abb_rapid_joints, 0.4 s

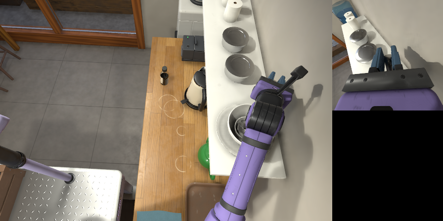R joints -6 72 116 62 -99 50 -167, 886 498 598, 45 84 -29, 88 -47 1, 19. Camera 556 121 1116, 0 44 -90, 100 5 2
MoveAbsJ [-6.2,71.5,116.4,61.6,-99.5,49.8,-167.5], vmax, fine, tool0;
g_MoveTo 19.3;

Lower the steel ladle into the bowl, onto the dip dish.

MoveAbsJ [-6.0,71.5,116.0,61.7,-99.0,50.0,-167.5], vmax, fine, tool0;
g_MoveTo 0.1;
